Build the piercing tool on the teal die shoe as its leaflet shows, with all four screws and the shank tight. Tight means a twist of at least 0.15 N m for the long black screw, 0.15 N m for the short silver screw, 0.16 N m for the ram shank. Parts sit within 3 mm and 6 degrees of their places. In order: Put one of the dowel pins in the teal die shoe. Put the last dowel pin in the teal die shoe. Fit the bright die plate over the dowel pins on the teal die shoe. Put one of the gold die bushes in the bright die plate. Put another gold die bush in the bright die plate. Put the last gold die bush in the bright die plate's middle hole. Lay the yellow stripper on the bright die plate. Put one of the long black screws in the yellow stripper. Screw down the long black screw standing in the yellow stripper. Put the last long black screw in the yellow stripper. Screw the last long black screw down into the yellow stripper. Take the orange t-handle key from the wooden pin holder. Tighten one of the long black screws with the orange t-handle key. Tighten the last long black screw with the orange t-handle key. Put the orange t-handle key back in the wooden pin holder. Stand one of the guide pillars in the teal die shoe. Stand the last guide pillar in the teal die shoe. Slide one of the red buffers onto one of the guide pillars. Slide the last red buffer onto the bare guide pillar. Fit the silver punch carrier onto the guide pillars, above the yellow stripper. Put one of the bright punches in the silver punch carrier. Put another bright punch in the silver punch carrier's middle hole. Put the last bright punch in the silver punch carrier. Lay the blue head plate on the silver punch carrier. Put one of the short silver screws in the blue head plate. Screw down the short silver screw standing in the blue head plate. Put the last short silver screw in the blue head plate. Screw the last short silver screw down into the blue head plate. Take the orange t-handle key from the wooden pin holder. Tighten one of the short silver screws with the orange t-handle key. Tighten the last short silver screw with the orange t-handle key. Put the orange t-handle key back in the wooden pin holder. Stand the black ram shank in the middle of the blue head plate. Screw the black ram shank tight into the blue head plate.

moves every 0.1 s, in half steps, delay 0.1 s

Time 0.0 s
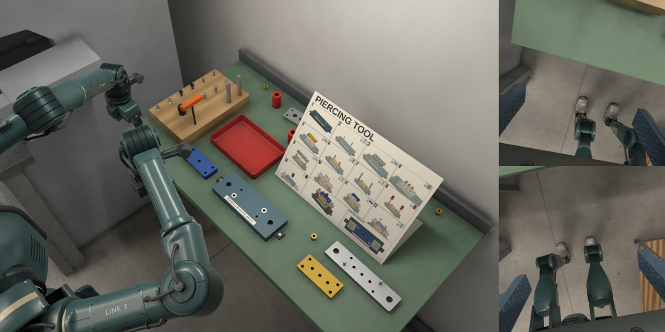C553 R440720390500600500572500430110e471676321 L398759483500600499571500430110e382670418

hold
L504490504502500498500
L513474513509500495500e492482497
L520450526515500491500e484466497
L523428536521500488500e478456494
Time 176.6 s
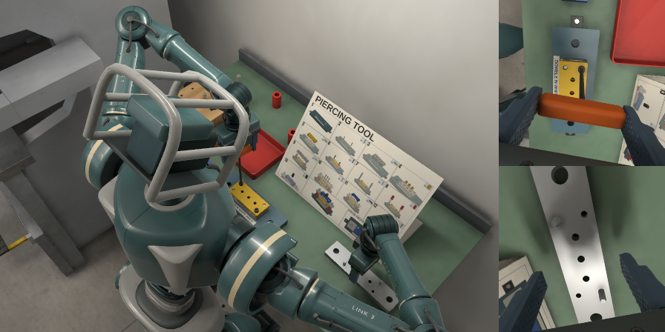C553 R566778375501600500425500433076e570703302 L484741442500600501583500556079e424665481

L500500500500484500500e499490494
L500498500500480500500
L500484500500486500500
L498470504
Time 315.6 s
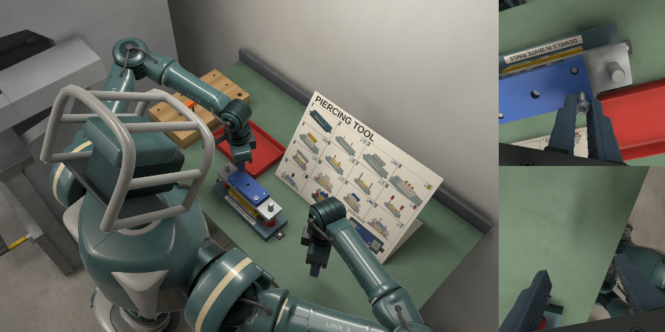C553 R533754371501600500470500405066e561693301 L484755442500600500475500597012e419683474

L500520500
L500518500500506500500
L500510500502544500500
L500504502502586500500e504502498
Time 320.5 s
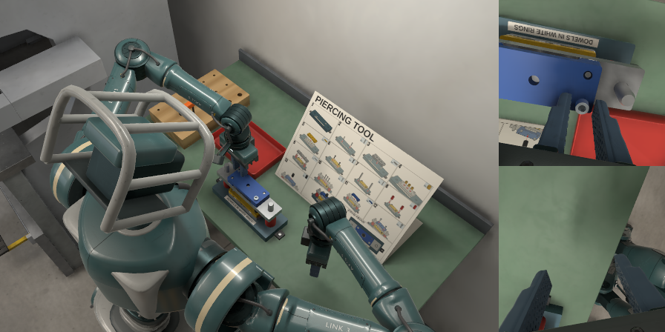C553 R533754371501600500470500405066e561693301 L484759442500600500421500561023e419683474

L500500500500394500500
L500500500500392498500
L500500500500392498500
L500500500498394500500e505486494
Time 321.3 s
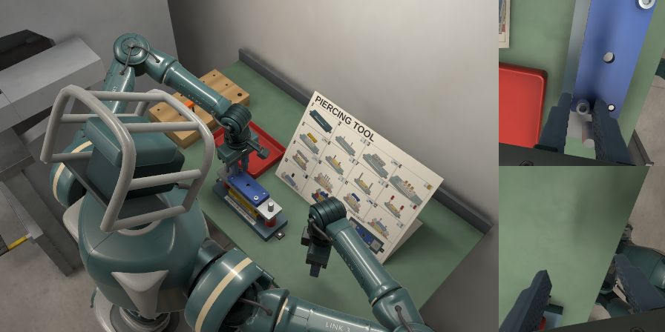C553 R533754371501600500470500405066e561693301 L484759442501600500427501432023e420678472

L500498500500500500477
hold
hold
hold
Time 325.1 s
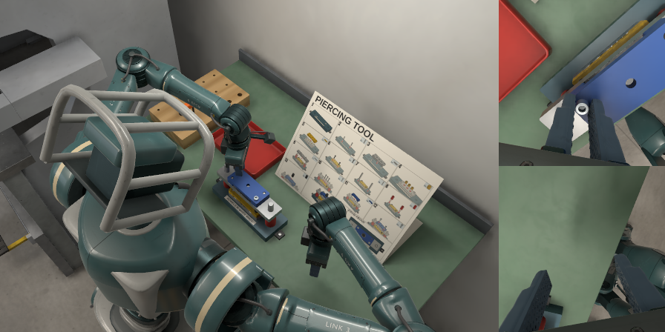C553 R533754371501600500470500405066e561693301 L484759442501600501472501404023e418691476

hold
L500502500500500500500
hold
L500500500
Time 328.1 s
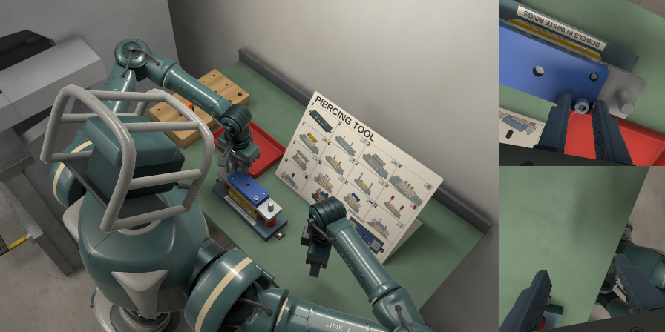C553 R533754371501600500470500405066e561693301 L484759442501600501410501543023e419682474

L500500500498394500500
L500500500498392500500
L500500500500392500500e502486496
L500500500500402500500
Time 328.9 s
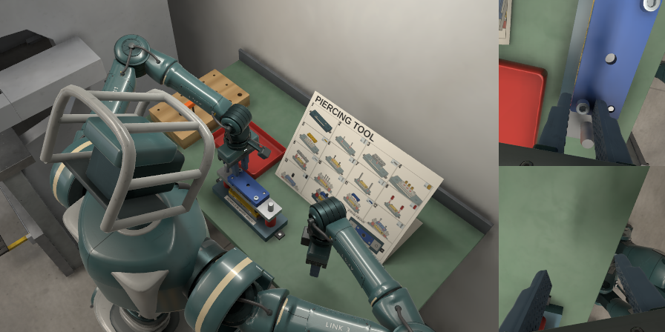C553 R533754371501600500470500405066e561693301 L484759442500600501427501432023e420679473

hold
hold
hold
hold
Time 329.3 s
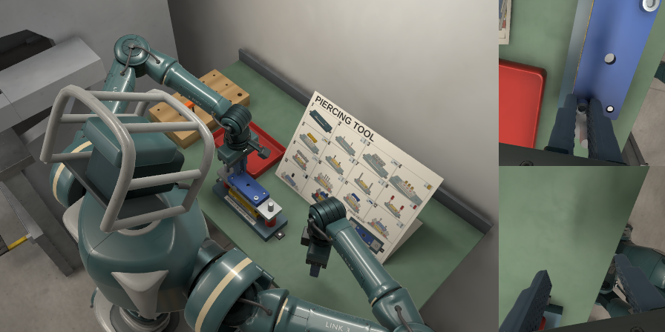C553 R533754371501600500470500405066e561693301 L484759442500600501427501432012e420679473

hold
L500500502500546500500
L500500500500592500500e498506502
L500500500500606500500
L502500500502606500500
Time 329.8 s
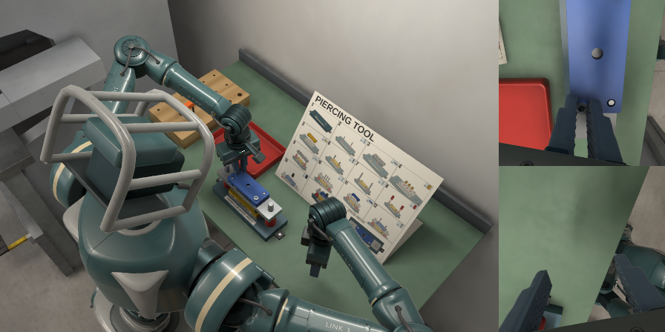C553 R533754371501600500470500405066e561693301 L484759442501600500404501470012e420681473

L500500500502606500500
L500500500500606502500e500506502
L500500500500608502500
L500500500502608500500
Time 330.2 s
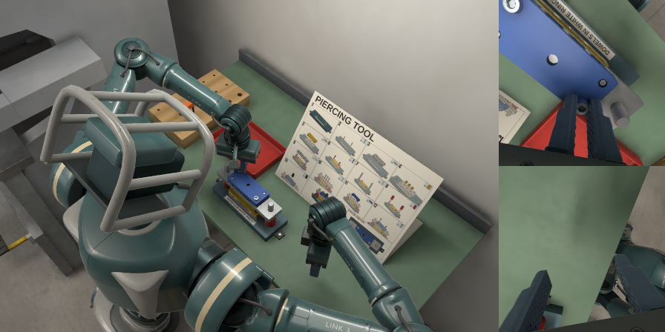C553 R533754371501600500470500405066e561693301 L484759442500600500413500549012e420683474

L500500500502606500500
L500500500502606500500e500508502
L500500502500606502500
L500500502500608502500
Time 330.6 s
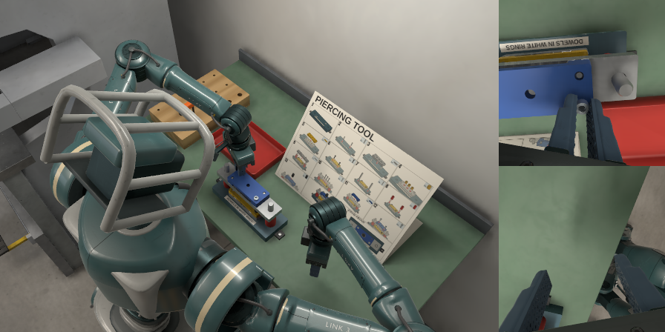C553 R533754371501600500470500405066e561693301 L484759442501600501477499597012e419685475

L500500500502608500500e500502500
L500500500502606500500
L500500500502606500500
L500500502500608500500
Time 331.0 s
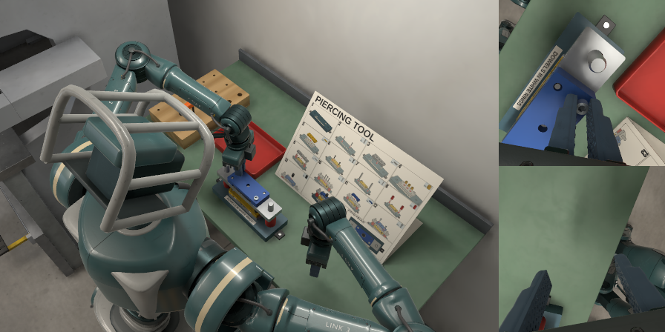C553 R533754371501600500470500405066e561693301 L484759442501600501547499588012e419686475

L500500502500608502500e498504502
L500500502502606502500
L500500500502606500500
L500500500502606500500
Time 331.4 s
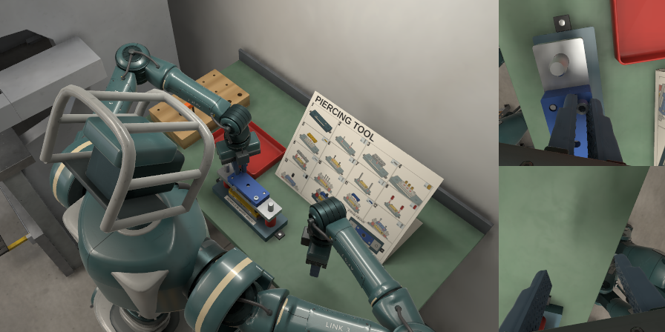C553 R533754371501600500470500405066e561693301 L484759442501600501599499516012e418688475

L502500502502606502500e502502500
L502500500502608502500
L500500500500608500500
L500500500500606500500e496502502
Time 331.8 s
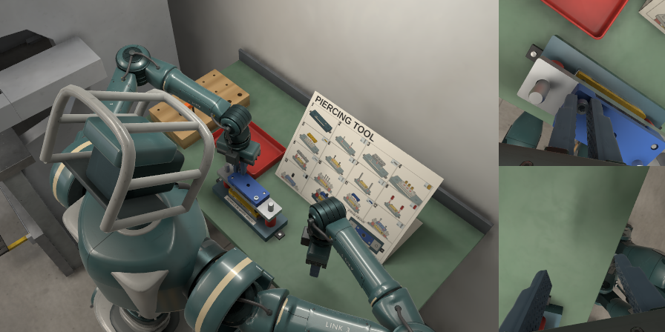C553 R533754371501600500470500405066e561693301 L484759442501600501585500447012e419689475

L502500500502606500500
L502500500502608500500
L502500500502608502500
L502500500502600502511e502500500
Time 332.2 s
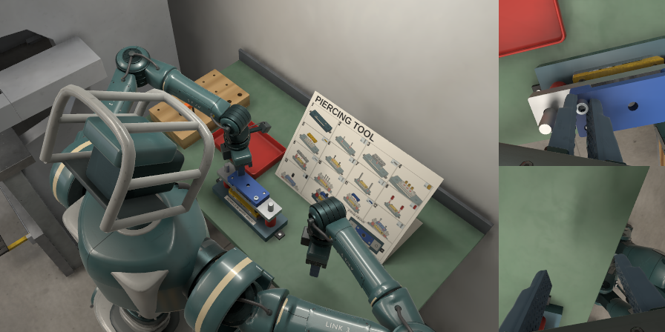C553 R533754371501600500470500405066e561693301 L484759442501600500508500400012e418691476

L502500500500560500500
L500500500500520500500
hold
hold
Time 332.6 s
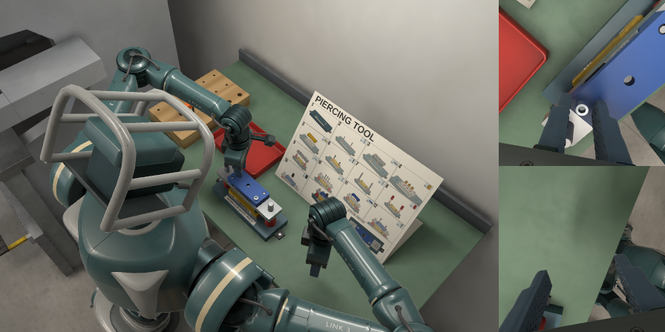C553 R533754371501600500470500405066e561693301 L484759442501600501471501404023e419691476

hold
L500500500500454500500
L500500500500408500500
L500500500498394498500
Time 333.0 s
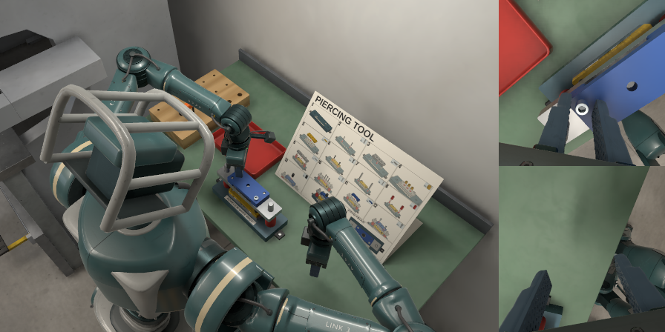C553 R533754371501600500470500405066e561693301 L484759442500600501505501400023e419691476

L500500500498394498500e500492498
L500500500500394500500
L500500500500394500500
L500502500498392498500
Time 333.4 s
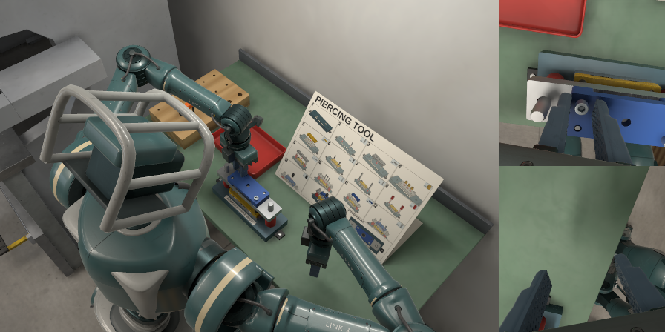C553 R533754371501600500470500405066e561693301 L484759442500600501576500435023e419689475

L500500500498392498500e500492498
L500500500500394500500
L500500500500394500500
L500500500498392498500
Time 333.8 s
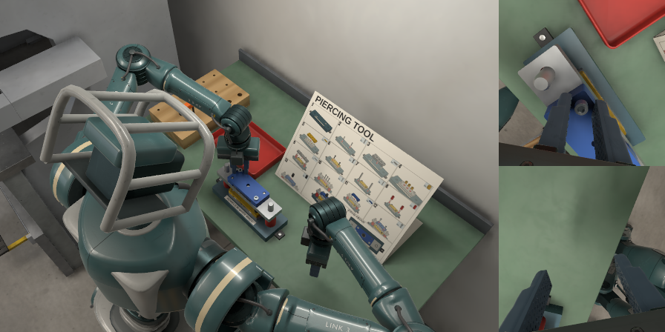C553 R533754371501600500470500405066e561693301 L484760442500600501599499512023e419688475

L500500500498392498500e500490498
L500500500500394500500
L500500500500394500500
L500500500498394498500
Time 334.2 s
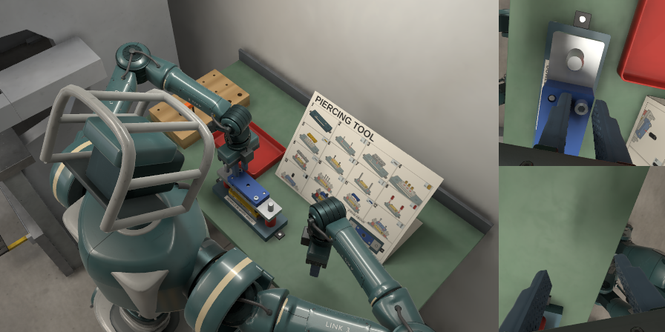C553 R533754371501600500470500405066e561693301 L484760442500600501559499581023e419687475

L500500500498392498500e500492498
L500500500500392500500
L500498500500394500500
L500500500500394500500
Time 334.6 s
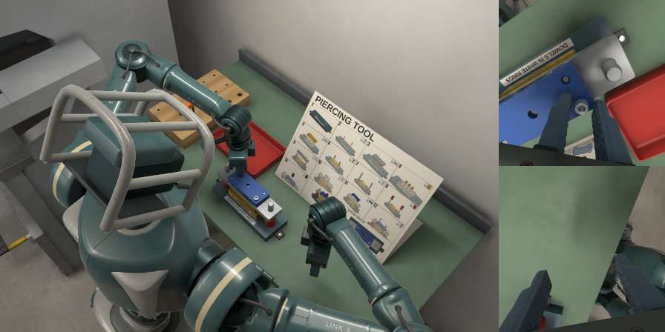C553 R533754371501600500470500405066e561693301 L484759442500600501491499600023e419685475

L500500500500394500500e500488498
L500500500498394498500
L500500500498392498500
L500500500500392500500e500488498
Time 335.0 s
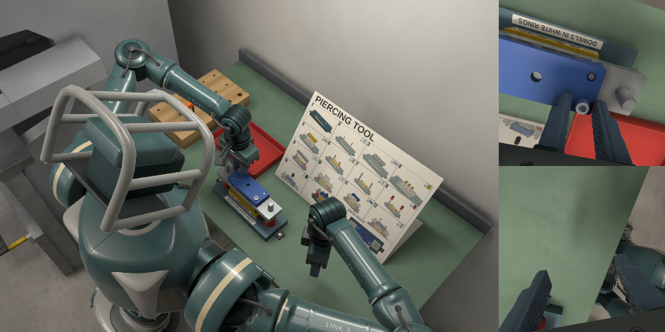C553 R533754371501600500470500405066e561693301 L484759442501600500415501553023e419684474

L500500500500394500500
L500500500500394500500
L500500500498392500500e502486496
L500500500498392498500
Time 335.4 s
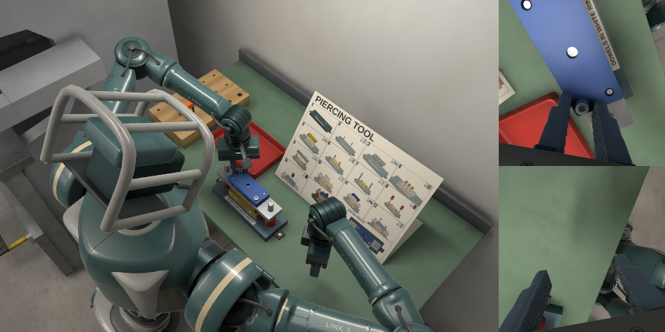C553 R533754371501600500470500405066e561693301 L484759442501600501401501484023e420682474

L500500500500402500500
L500500500500440500500
L500500500500478500500
hold
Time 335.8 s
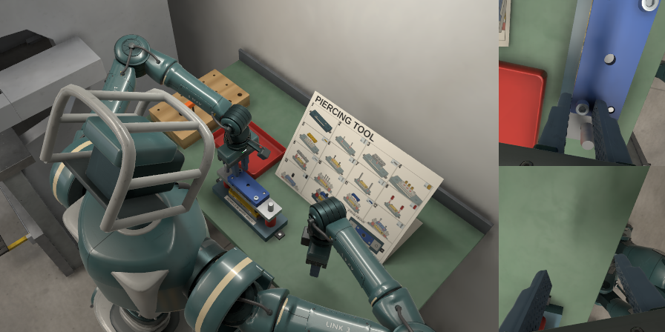C553 R533754371501600500470500405066e561693301 L484759442501600500427501432023e420679473

L500500500500502500477
L500500500500502500500
hold
hold
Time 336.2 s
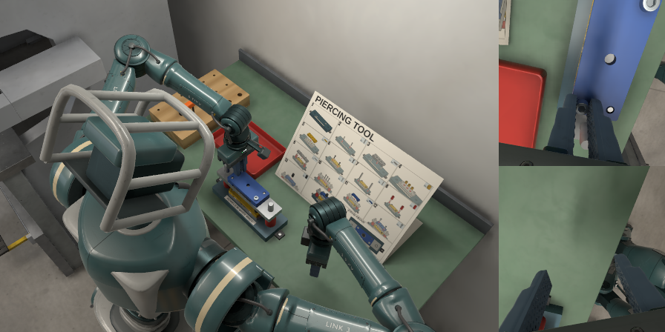C553 R533754371501600500470500405066e561693301 L484759442501600500427501432012e420680473

hold
hold
L500500500500546500500
L500500500500592500500
L500500500502606500500
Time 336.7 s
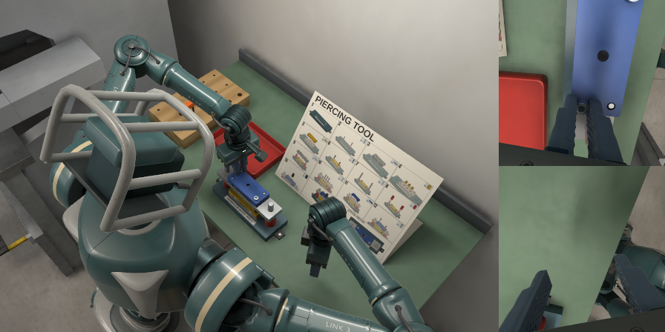C553 R533754371501600500470500405066e561693301 L484760442501600500408501461012e420681473

L500500500502606500500e500504500
L500500500502606502500
L500500500502606502500
L500500500500606500500
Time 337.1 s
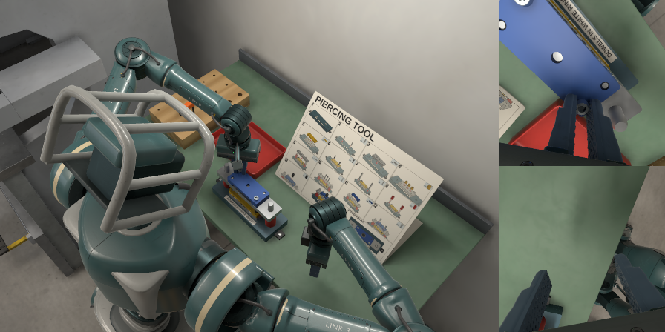C553 R533754371501600500470500405066e561694301 L484760442500600501405500531012e420682474

L500500500500608500500
L500500500500608500500e498504502
L500500500500606502500
L500500500502606502500
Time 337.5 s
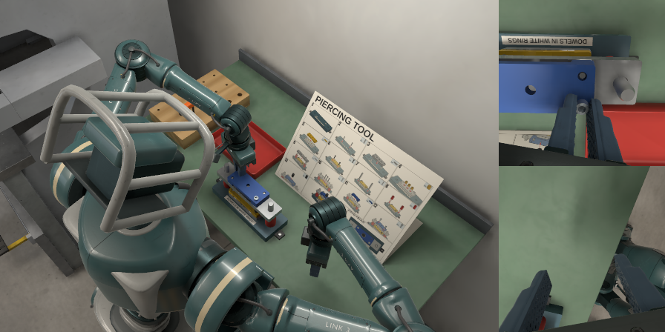C553 R533754371501600500470500405066e561693301 L484760442500600500467500594012e419685474

L500500500502606500500
L500500500500606500500
L500500500500608500500e500502500
L500500500500608500500
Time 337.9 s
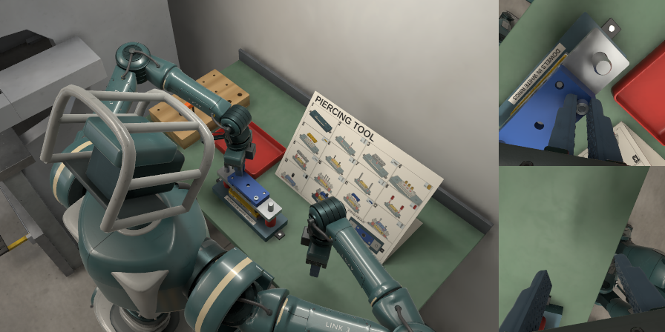C553 R533754371501600500470500405066e561693301 L484760442501600501547499588012e419686475

L500500500502608502500
L500500500502606502500
L500500500500606500500
L500498500500606500500e496502502
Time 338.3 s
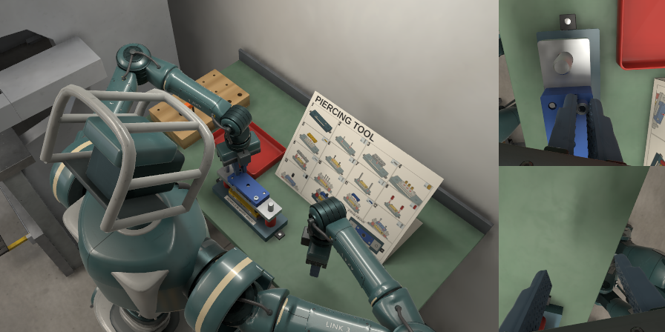C553 R533754371501600500470500405066e561693301 L484760442501600501597499526012e419689475

L500498500502608500500
L500498500502608500500
L502498500500606502500
L502498500500606502500e504500498
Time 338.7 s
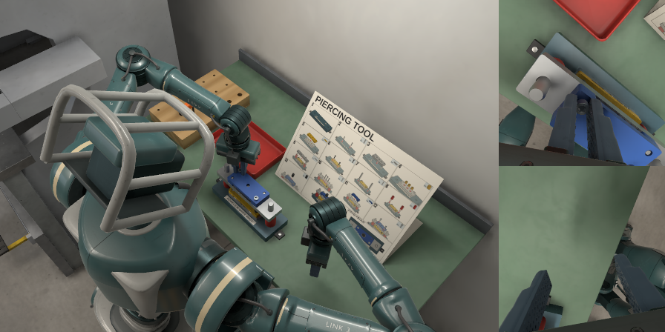C553 R533754371501600500470500405066e561693301 L484760442501600501585500447012e419690476

L502498500502608500500
L500498500502608500500
L500498500500606500500
L502498500500606500500e500502500
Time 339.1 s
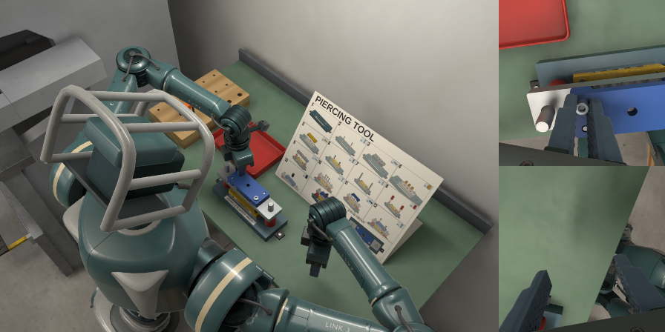C553 R533754371501600500470500405066e561693301 L484760442501600500519500402012e418691476

L502498500502600500511
L502498500502562500500
hold
L498502500500502500500
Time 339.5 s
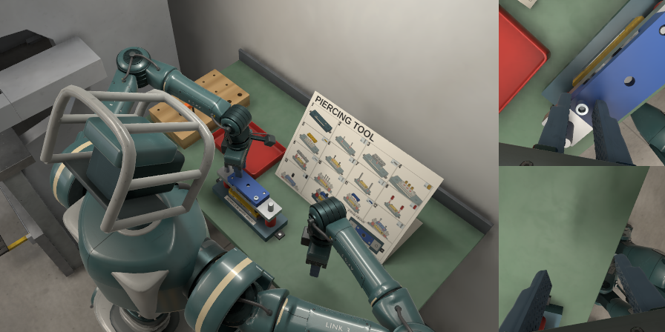C553 R533754371501600500470500405066e561693300 L485759442501600501471501404023e419691476

hold
hold
hold
L500500500498454500500
L500500500498408500500
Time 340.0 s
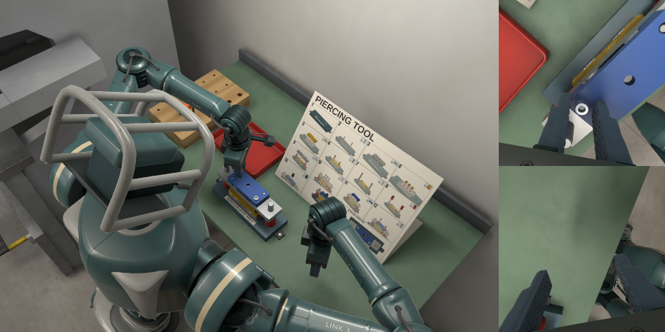C553 R533754371501600500470500405066e561693301 L484760442501600501476501403023e418691476

L500500500498394500500e502490498
L500500500500394500500
L500500500500394498500
L500500500498394498500
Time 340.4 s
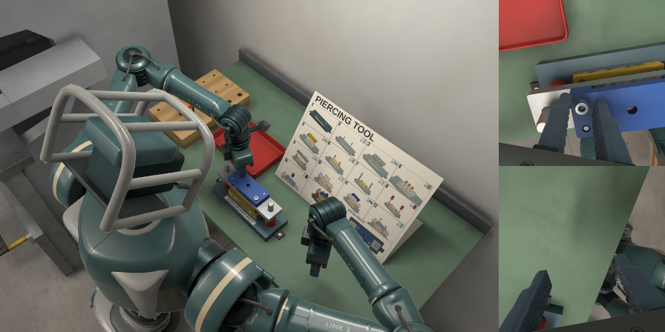C553 R533754371501600500470500405066e561693301 L484760442501600501553500415023e419690476

L500500500498394498500e500492498
L500500500498392500500
L500500500498392500500
L500500500500394500500
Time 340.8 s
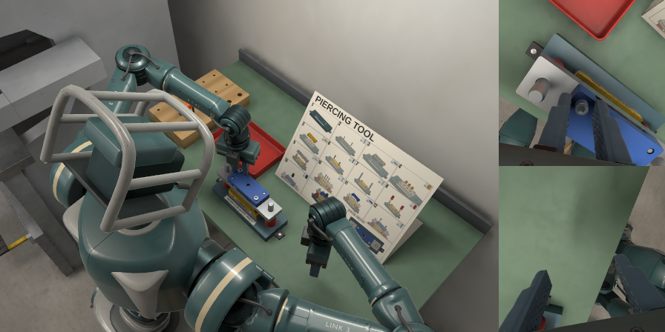C553 R533754371501600500470500405066e561693301 L484760442501600500598499482023e418689475

L500500500500394498500
L500498500500394498500e500490498
L500500502498392498500
L500500500498392498500
